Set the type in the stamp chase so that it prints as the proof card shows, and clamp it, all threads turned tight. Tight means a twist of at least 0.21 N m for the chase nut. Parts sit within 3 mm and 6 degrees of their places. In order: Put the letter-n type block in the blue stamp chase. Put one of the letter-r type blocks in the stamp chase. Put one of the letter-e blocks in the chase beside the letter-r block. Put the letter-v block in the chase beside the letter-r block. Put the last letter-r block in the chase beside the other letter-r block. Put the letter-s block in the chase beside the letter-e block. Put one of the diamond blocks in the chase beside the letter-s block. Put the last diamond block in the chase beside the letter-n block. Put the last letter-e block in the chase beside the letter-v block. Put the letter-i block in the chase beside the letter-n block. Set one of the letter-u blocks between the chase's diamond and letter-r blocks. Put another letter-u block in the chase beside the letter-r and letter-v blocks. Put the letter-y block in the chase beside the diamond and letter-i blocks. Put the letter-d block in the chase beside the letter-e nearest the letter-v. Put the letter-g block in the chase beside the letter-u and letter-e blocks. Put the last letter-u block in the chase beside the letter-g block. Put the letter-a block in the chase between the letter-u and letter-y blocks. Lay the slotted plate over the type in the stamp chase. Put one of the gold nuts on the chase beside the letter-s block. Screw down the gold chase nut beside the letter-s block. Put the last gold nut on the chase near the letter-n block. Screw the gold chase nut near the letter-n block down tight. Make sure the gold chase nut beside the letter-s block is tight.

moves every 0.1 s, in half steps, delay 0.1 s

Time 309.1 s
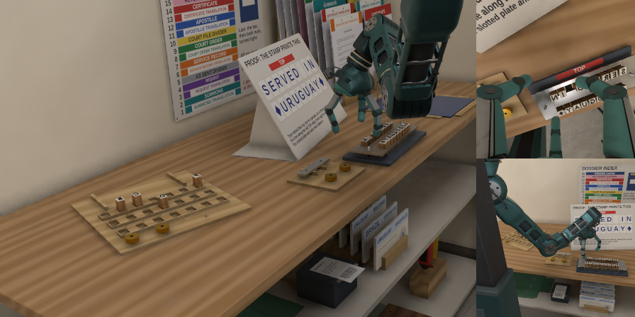C520 R565604604506599513599493509090t500447653i538522653m446531653e580571537

R420502428502500506500t500509500i490494500m510494500
R420502428502500506500t500512500i496497500m510494500
R419502426502498506500t500512500i496498500m510494500
R420502428500498506500t500513500m510494500
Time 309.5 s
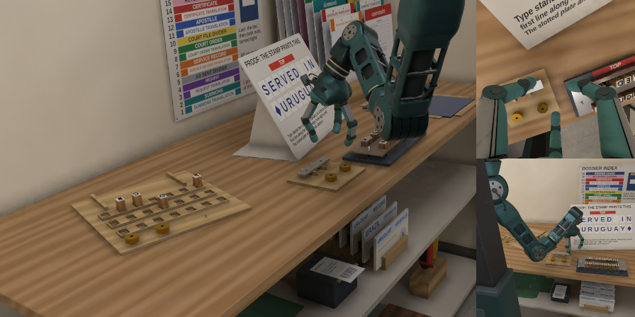C520 R548604589503599515599496509065t500457653i527516653m458524653e574577525

R420502428498498507500t500506500m511494500
R420502428t500506500m511494500
R420502428498498505500t500505499i495497499m504498499
R420502428496500506500t500512496i487492495m510494496
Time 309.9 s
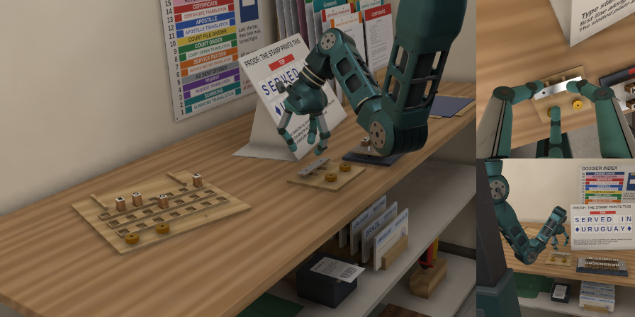C520 R531604574500599515599499511047t500468653i525515653m470517653e570580515

R420502428494500507500t500501500i501500500m503498500
R420502428493498505500
R420502429493498503500
R420502428493498503500i503502501
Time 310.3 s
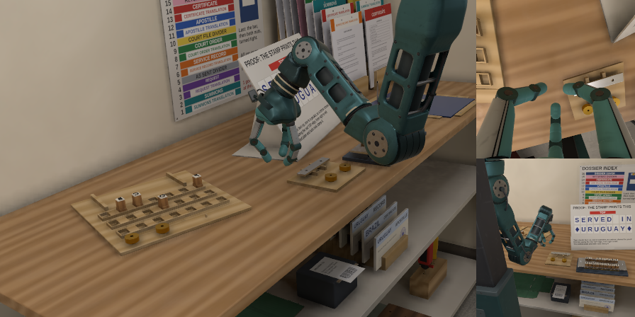C520 R513605559496599512599502511037t500473652i522513651m476514652e567581509

R420500428494500500500
R418500428494500500500
R418500428494498500500
R420502428493498498500
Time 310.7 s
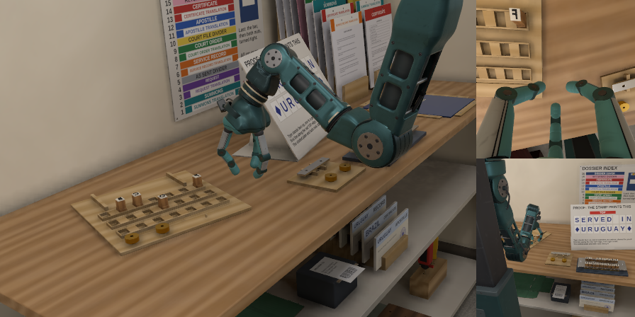C520 R496605544496600507599503511041t500472653i525514652m475514652e560581506

R420502428493500498500
R420502428495500498500
R420500428495500498500
R420500428
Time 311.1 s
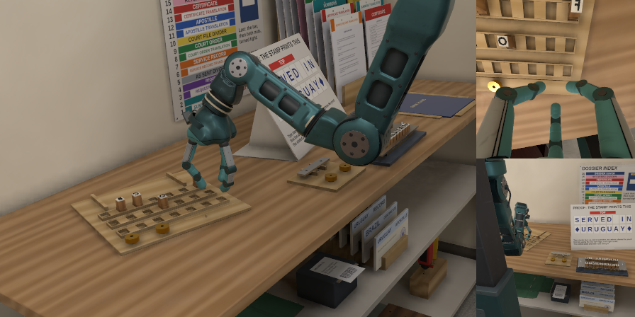C520 R478605529499600503599501512041t500472653i525514652m475514652e550578505

R420502429497498499500
R426506434
R439508444498500501500
R454512457
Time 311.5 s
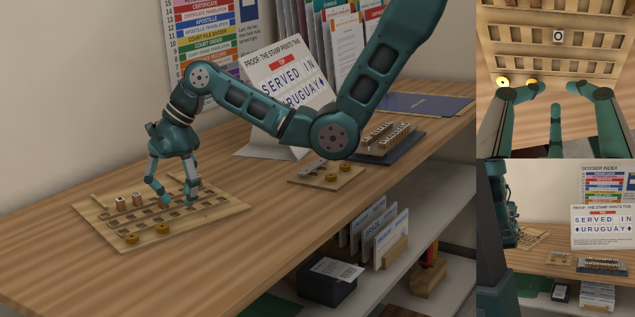C520 R462606515500600501599499512041t500472653i525514652m475514652e538573501

R468516471
R482512485
hold
hold
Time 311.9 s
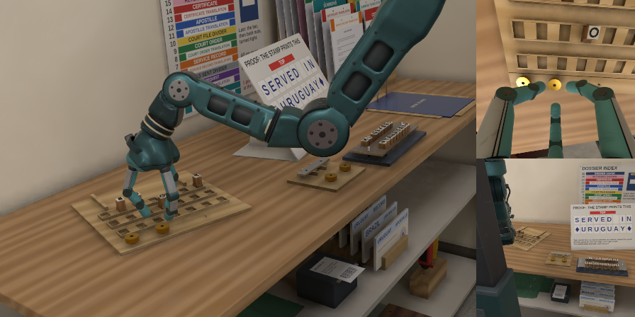C520 R454609508500600500599500512041t500472653i525514652m475514652e534570499

hold
hold
hold
R500510500
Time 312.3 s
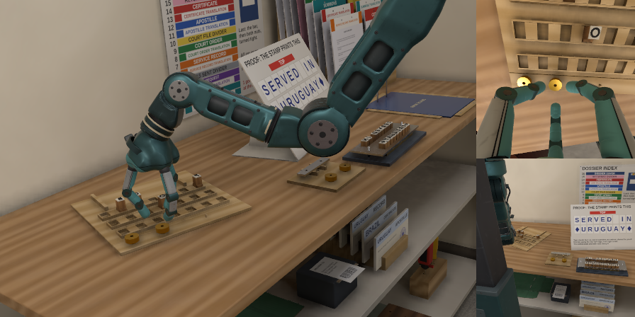C520 R454609508500600500599500512041t500472653i525514652m475514652e534570499

R498522501
R498528501
R500530500
R502526499
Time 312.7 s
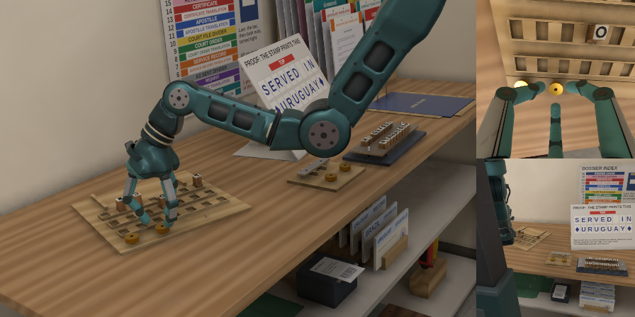C520 R453613509500600500599500512041t500472653i525514652m475514652e534571499

R502522499
R500514500
R498508501
R500504500
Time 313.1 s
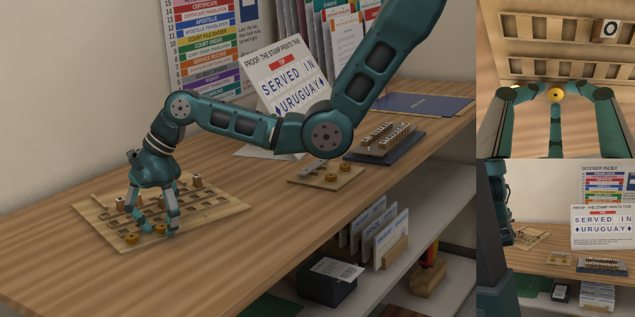C520 R454617508500600500599500512041t500472653i525514652m475514652e535571499

hold
R500500500
hold
Rt500503500i498499500m502499500
Rt500506500i496498500m504497500
hold
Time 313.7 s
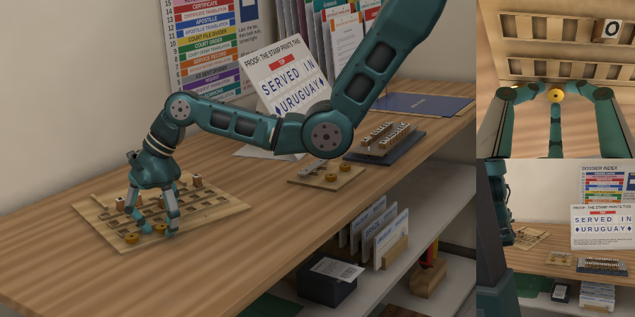C520 R454618508500600500599500512039t500473653i524514652m476514653e535571499

Rt500506500i496498500m504497500
Rt500506500i496498500m504497500
Rt500506500i496498500m504497500
Rt500506500i496497500m505497500
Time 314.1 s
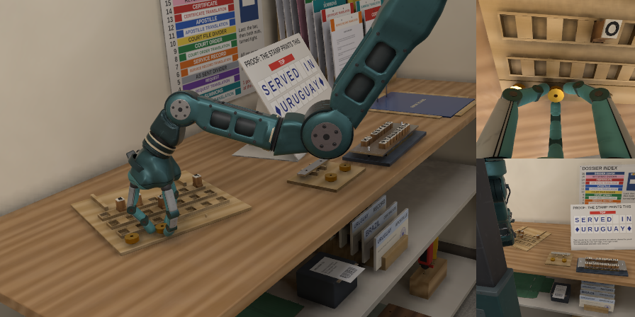C520 R454618508500600500599500512028t500480653i520512652m480511653e535571499

Rt500502499i499500499m501499499
Rt500505497i495497497m506497497
Rt500508496i490494495m510494495
Rt500511495i487493494m513492493
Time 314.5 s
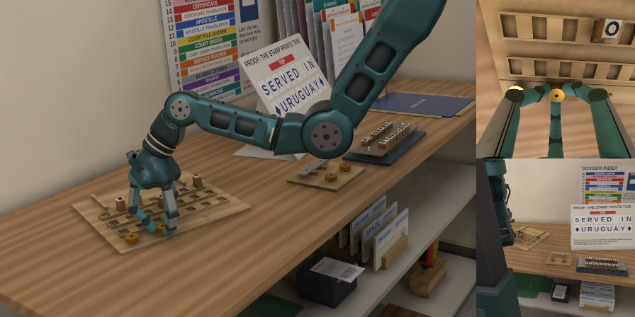C520 R454618508500600500599500512024t500482653i518511652m482510653e535571499

hold
hold
R500474500m512493494
R504448505
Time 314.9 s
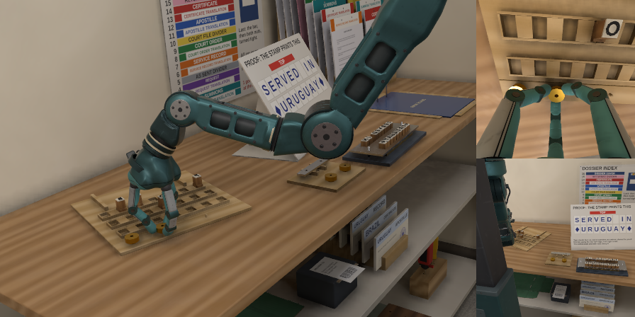C520 R454616508500600500599500512022t500483652i518510652m483510652e535571499

R523436521500502500500
R547444540500506500500
R567462558499510498500
R577482569499512498500
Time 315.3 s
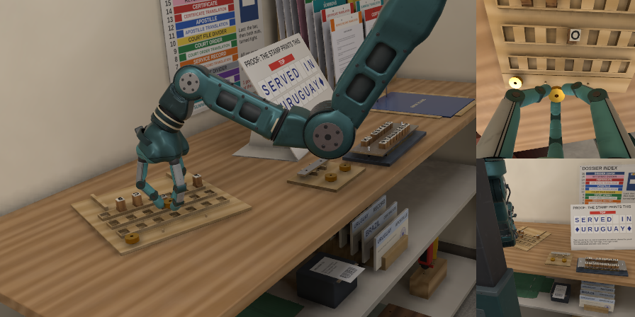C520 R460605514499600501600501509022t500483652i518510652m483510652e537572500

R584494576499512498500
R586498575499514498500
R586498575499516498500
R584500576500516500500
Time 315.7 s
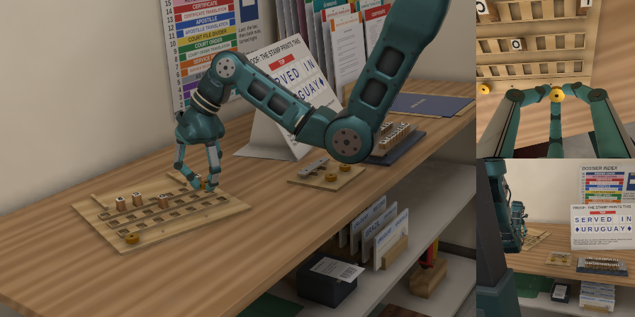C520 R480604531499600500600501498022t500483652i518510652m483510652e550578505

R584500576500518500500
R584498577501520497500
R584498576501520497500
R584498576501520497500
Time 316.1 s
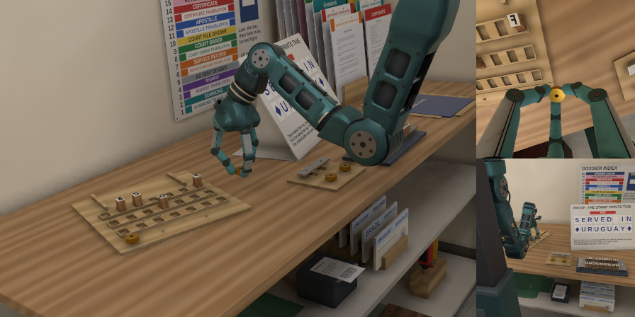C520 R498603546499600500599501484022t500483652i518510652m483510652e559580508

R584498576499520498500
R584498576500522500500
R584498576502522499500
R584498576501522497500
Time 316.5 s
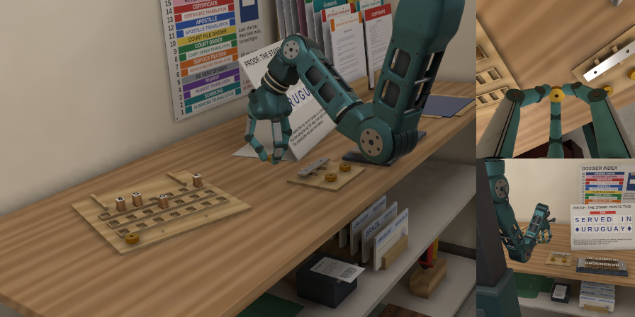C520 R514603560499600500596501471022t500483652i518510652m483510652e564581510

R584496576501524497500
R584498576502524499500
R584498576500522500500
R584498576499522498500
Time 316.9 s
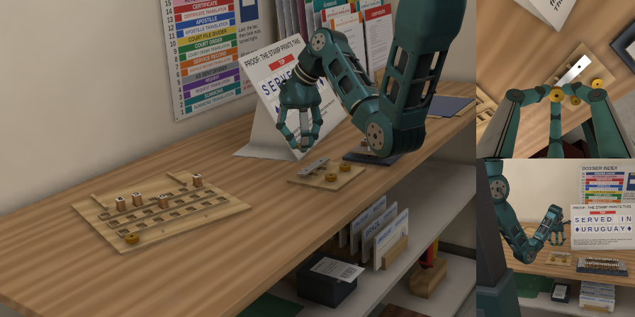C520 R532603575499600500590501456022t500483652i518510652m483510652e569580515

R584496576501522497500
R584498576502524499500
R584496576502522499500
R584496576502522499500
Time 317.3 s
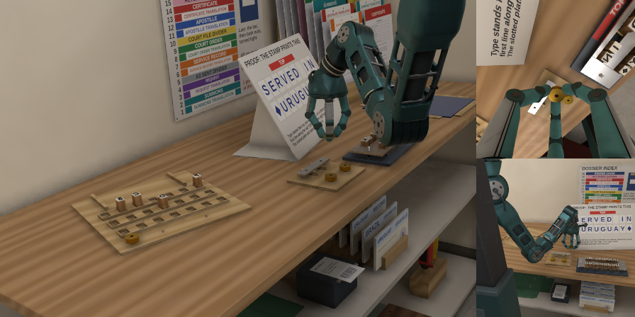C520 R550602590499600500581501442022t500483652i518510652m483510652e574578523

R584496576501520497500
R583498574499520498500
R584498576500520500500
R584498576502518499500
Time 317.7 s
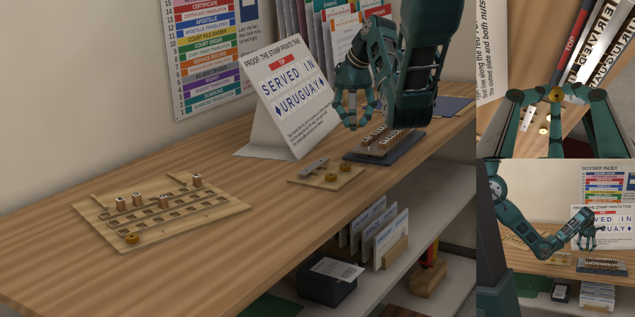C520 R568602606500600499572500430022t500483652i518510652m483510652e579573533

R584496576502516499500
R584496576502516499500
R584496576502516499500
R583498574502514499500
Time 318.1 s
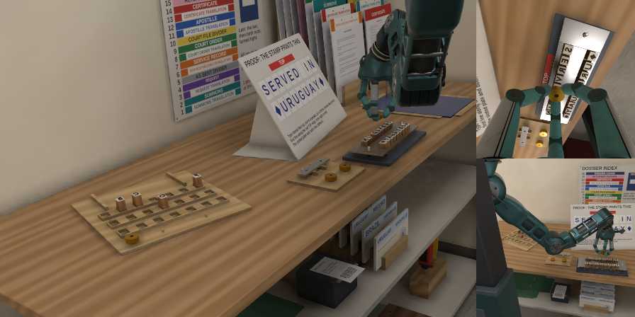C520 R586601621499600499563500422022t500483652i518510652m483510652e587565544

R574500566502512499500
R564504557502508499500
R547510545502506499500
R532514529
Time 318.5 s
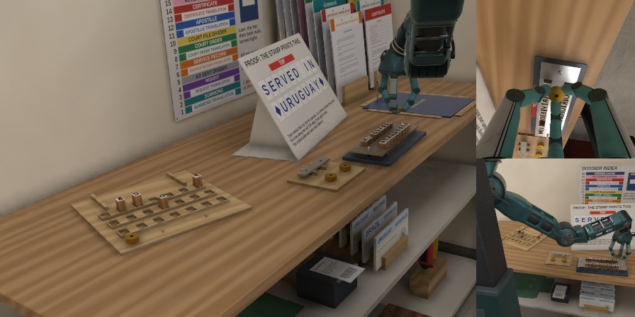C520 R602602635499600499556500417022t500483652i518510652m483510652e597551557

R514510514502502499500
hold
R498500501
hold
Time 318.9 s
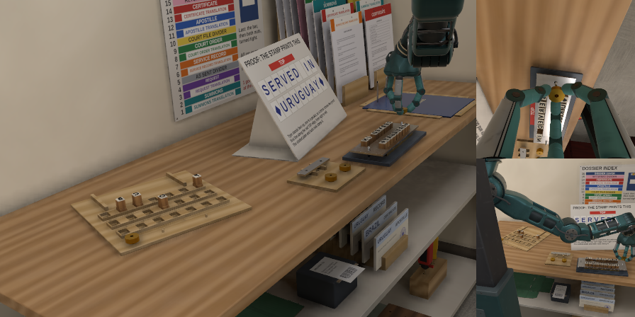C520 R604604637499600500555500417022t500483652i518510652m483510652e598548558

hold
R498510501
R497520499
R497524499
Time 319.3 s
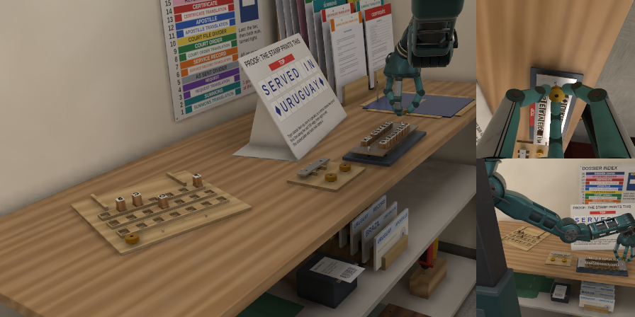C520 R604605637500600500555500417022t500483652i518510652m483510652e598548558

R500520500
R500514500
R500510500
R500510500
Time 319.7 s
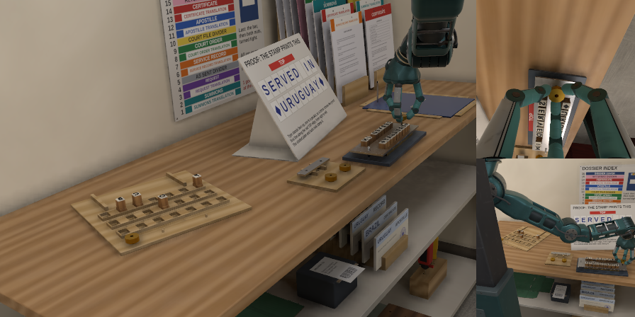C520 R604609637500600500555500417022t500483652i518510652m483510652e597548558

R500508500
R500508500
R500506500
hold
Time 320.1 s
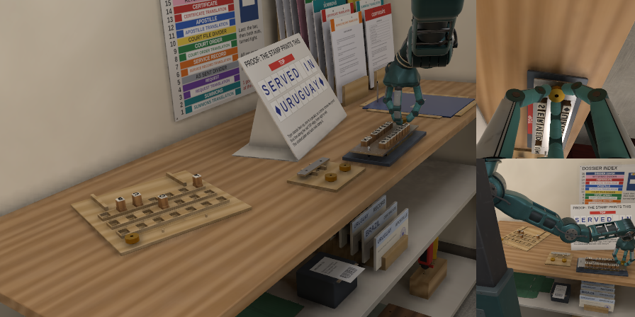C520 R604611637499600500555500417022t500483652i518510652m483510652e597548558

hold
hold
R500504500
R500506500500502500500
R500504500500516500500
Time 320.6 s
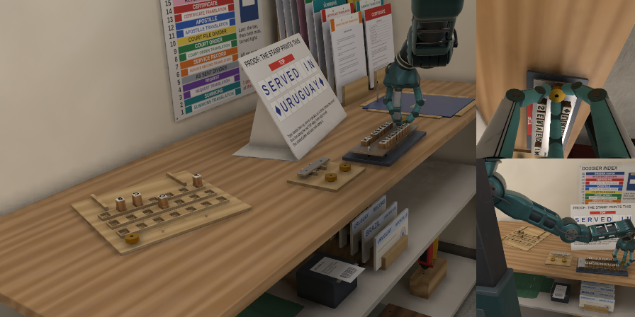C520 R604612637500600500555500417022t500483652i518510652m483510652e597548558

R500504500500530500500
R500502500500536500500
R500502500500536500500
R500502500500524500500
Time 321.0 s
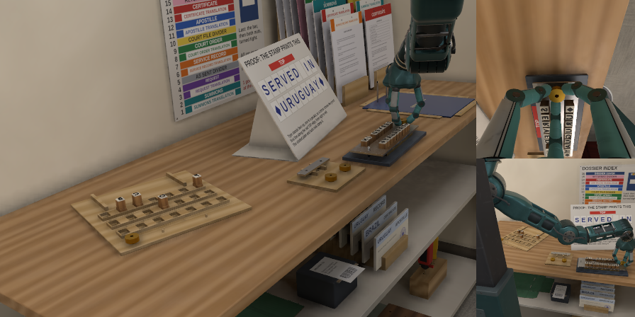C520 R604612637500600501534501406022t500483652i518510652m483510652e595552556

Rt500509496i490493495m510494495
Ri489493495m512494495
Rt500507497i492495497m508496497
Rt500505498i494496498m506497498
Rt500502499i498499499m502499499
R499500498t500499500i500500499m500500499
Rt500499500i501500500m499501500
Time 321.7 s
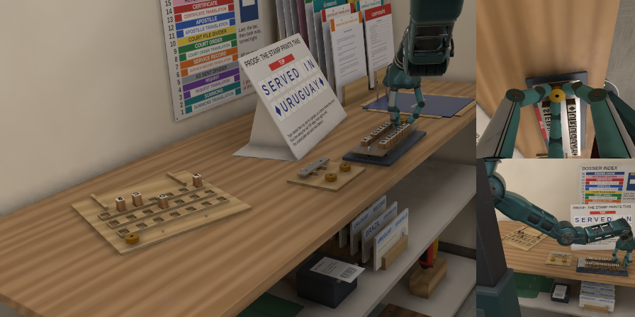C520 R604612637500600501530501405023t500483652i519511652m482510652e595552555

R500498500t500498500i501501500m498501500
R500492500t500498500i502501500m498501500
R500488500t500493500i505503500m495503500
R500482500t500488500i509505500m491505500
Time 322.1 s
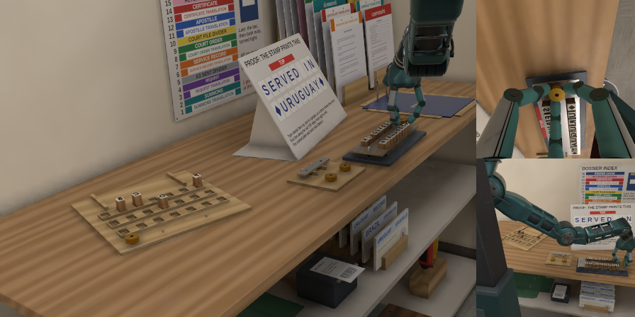C520 R604611637500600500530501405028t500480653i521512652m480511652e595553555

R498478501t500484500i513508500m487508500
R492470501499498503500t500482500i516509500m484509500
R478466499501494508500t500482500i517510500m483510500
R458468501501490515500t500486500
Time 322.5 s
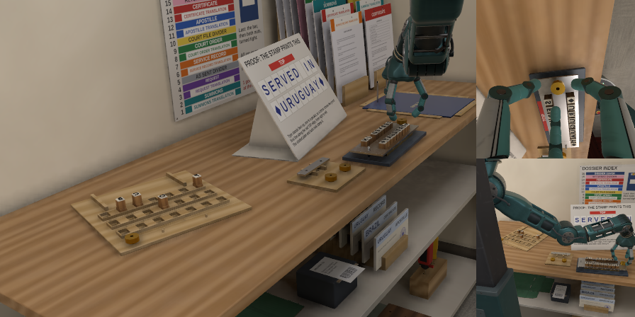C520 R602606637498600500531501405064t500460653i536521652m466520652e595552556

R439478502501486519500i506503500
R433490504501486521500
R441502501503488518500
R460514500503492514500
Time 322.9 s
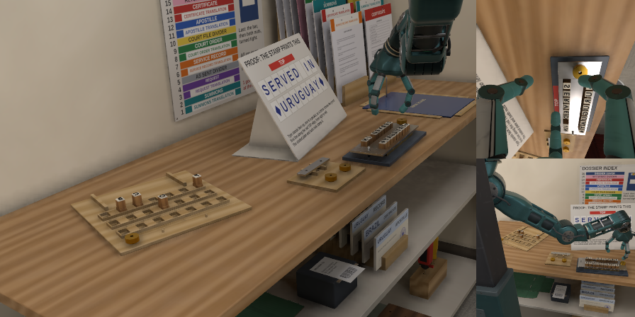C520 R590602638485599501539507408084t500450653i544525652m457525652e593552556

R477522500501494508500
R491516499
hold
R500500500
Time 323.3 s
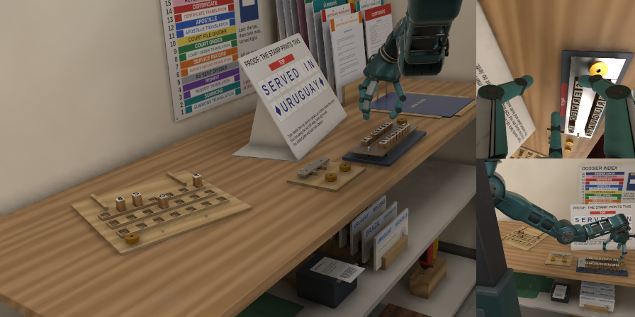C520 R585605638480598501542510410085t500450653i544525652m456525652e592552556

hold
R500502500
R503512501
R507522502500502500500
R514518510
R520506518
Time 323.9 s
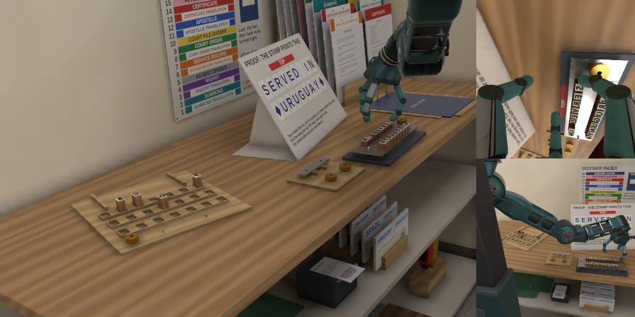C520 R586608638480598501542510410085t500450653i544525652m456525652e593552556

R529500521
R536502516
R539504502i506504501
R533504486i508504501
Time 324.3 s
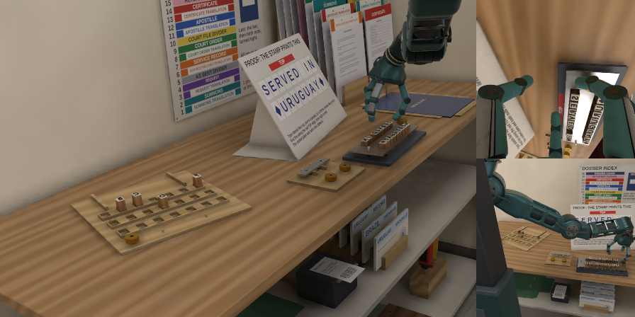C520 R592608642480598502542510410080t500450653i538522652m456525652e597544561

R523504470i510506501
R510506458i511507501
R494508455i508505500
R484502463
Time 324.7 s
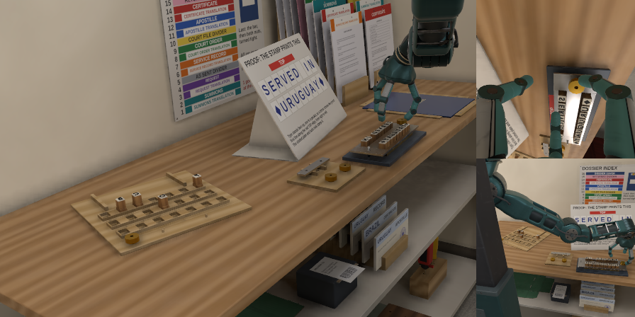C520 R596608637481598502542510410088t500450653i548528653m456525652e597552555

R486484473i498499500
R487470483i496498500
R466480513i495497500
R446502537
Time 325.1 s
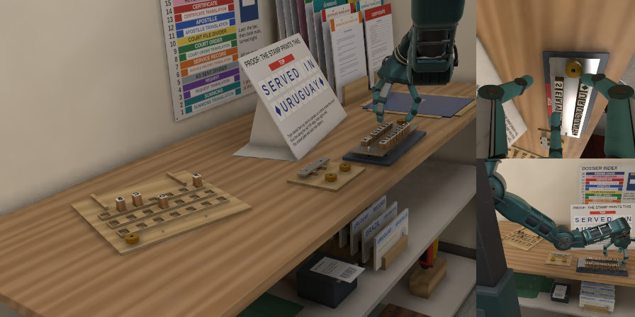C520 R593605632480598502541510410087t500450653i548527653m456525652e596557551

R457520533
R487528516
R511520511
R522504519
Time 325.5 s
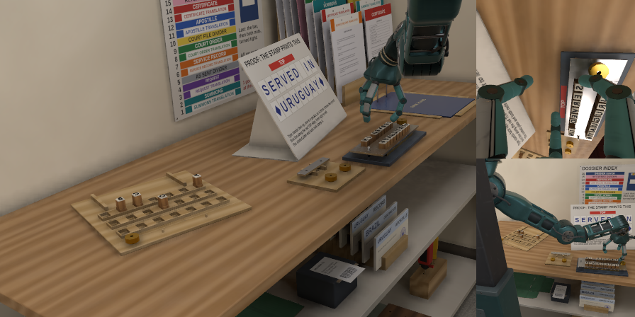C520 R586608638480598501542509410085t500450653i544526652m456525652e593552556

R531500520
R536502516
R537504501i506504501
R535504485i508505501
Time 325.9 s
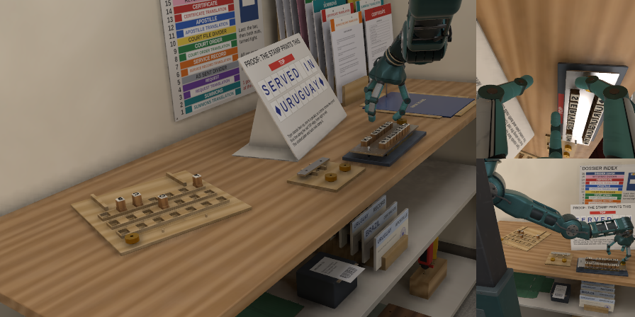C520 R592608642480598502542510410080t500450653i538522652m456525652e597544561

R525504469i510506501
R512506457i511507501
R494510455i509505500
R484502463
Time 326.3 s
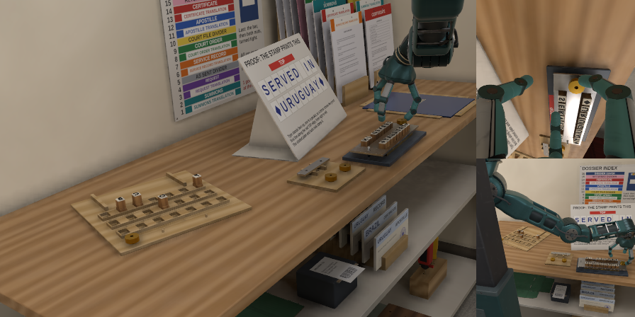C520 R596608638481598502542510410087t500450653i547527653m456525652e598550557

R486484475i498499500
R487470483i495497500
R466480511i495497500
R445500535i496498500
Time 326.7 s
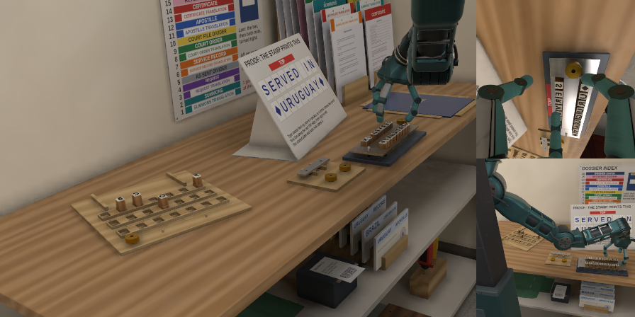C520 R593605632480598502541510410087t500450653i547527652m456525652e596557552

R457520533
R487528518
R511520513
R522504519
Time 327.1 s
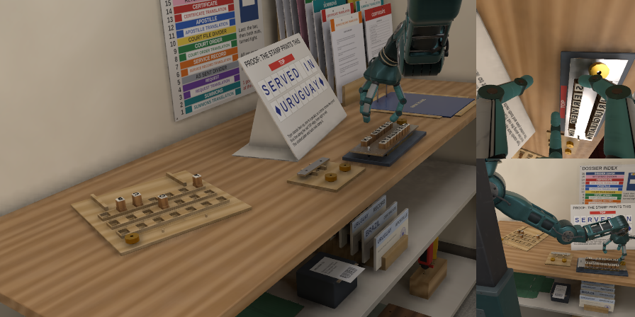C520 R586608638480598501542509410085t500450653i544525652m456525652e593552556

R530500519
R535502515i504503500
R537504501i507504501
R536504487i508505501
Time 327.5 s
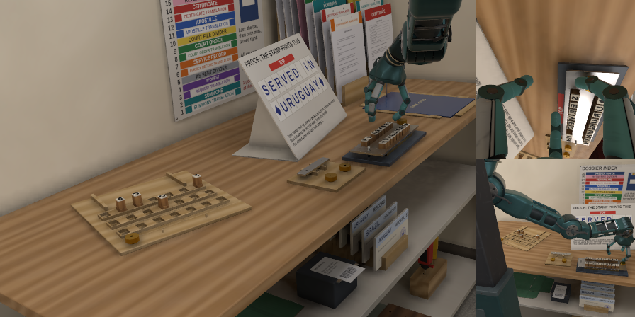C520 R591608642480598502542510410080t500450653i538522652m456525652e596545561

R526504471i510506501
R514506458i512507501
R497510452i510506501
R483504461
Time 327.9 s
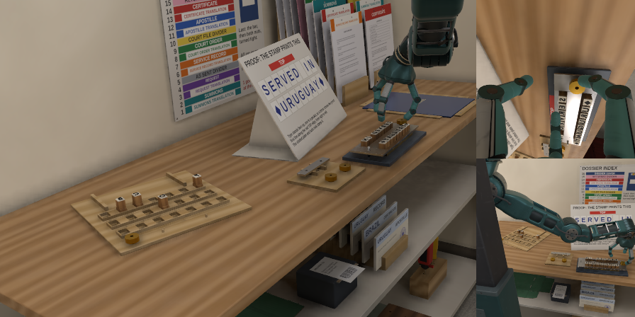C520 R596608639481598502542510410086t500449653i546527652m456525652e598549557

R484484474i498499500
R486470484i495497500
R468480512
R447498535
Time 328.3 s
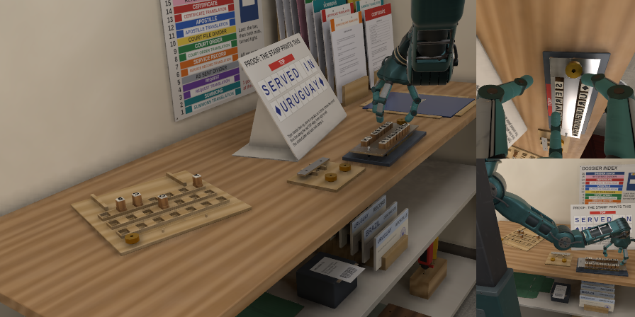C520 R593605633480598502541510410087t500450653i547527653m456525652e596557551

R454506532
R480504514
hold
hold
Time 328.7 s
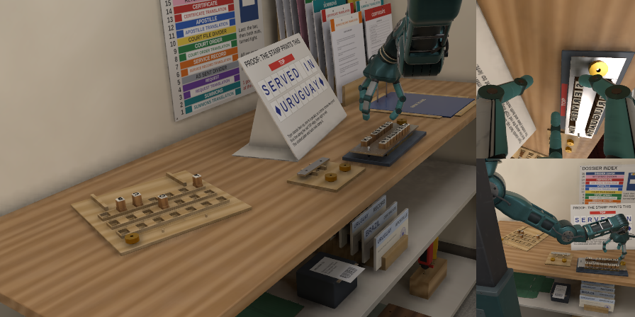C520 R585606638480598501542509410085t500450653i545526653m456525652e592552556

hold
hold
R503514501
R507524502
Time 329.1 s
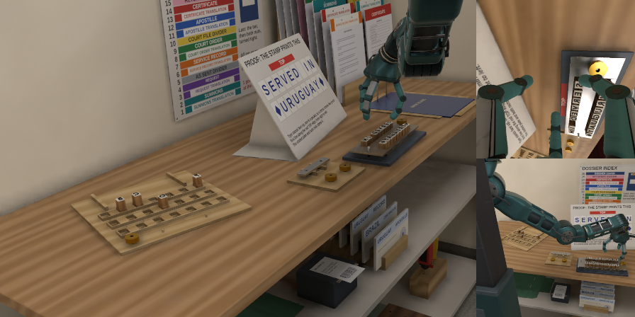C520 R585605638480598502541510410085t500450653i545526653m456525652e592552556

R514518510
R522504519
R531500520i502501500
R535502515
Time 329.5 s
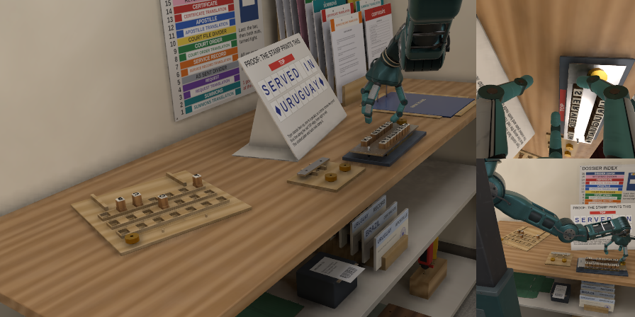C520 R588608640480598502541510410081t500450653i539523652m456525652e595547560

R537504501i507504500
R536504487i510506500
R527504471500500500500i512507500
R514506458i514508501
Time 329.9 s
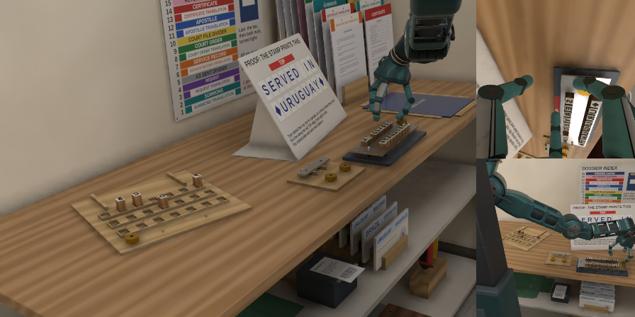C520 R594608642480598503542511410078t500450653i536521651m456525652e597545560

R496508455i510506501
R483498466i504502501
R484482474i497498500
R487470483i494497500
